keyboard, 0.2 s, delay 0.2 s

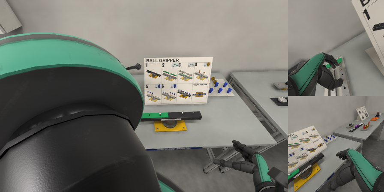R 300 460 160, -42 65 64, 84 0 54, 96, tips 15 -12 123, 21 106 124, 4 106 125, -13 107 122, -28 104 102. L -134 500 596, -1 100 4, 24 4 -97, 41, tips 15 -17 125, 24 -74 125, 6 -73 125, -10 -40 66, -21 -39 60. Base. Head 58 46. Camera 636, 0 72 70, 100 0 0

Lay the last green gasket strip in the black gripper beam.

L> a29 f12 w33 e3 x1
